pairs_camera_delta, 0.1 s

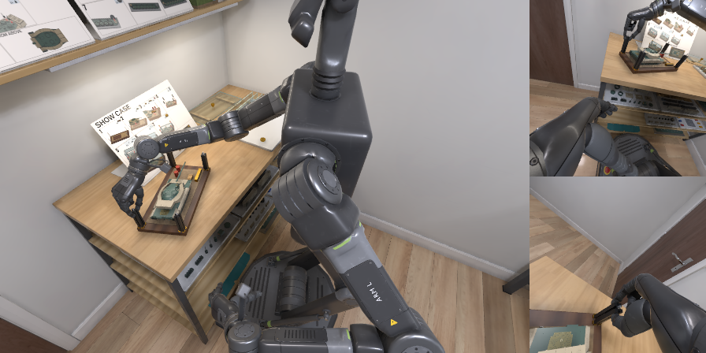R -435 116 879, -9 78 62, -51 49 -70, 2, tips 10 34 123, 20 59 126, 7 44 65, -9 41 59, -20 38 55. L -75 323 742, 32 -1 95, 95 2 -32, 96, tips 15 12 123, 21 -106 124, 4 -106 125, -13 -107 122, -28 -104 102. Base. Camera 804, 1 -71 -70

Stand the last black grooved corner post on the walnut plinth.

R: position x=+0 y=+3 z=+2 grip=-2 thumb thumb_x=+6 thumb_y=+17 thumb_z=-6 index index_x=-1 index_y=-19 index_z=-7 middle middle_x=+0 middle_y=+0 middle_z=+1 ring ring_x=+0 ring_y=+0 ring_z=-1 little little_x=+1 little_y=+0 little_z=+0 | L: position x=+0 y=+0 z=+0 | base forward=+0 left=+0 turn_left=+0.0
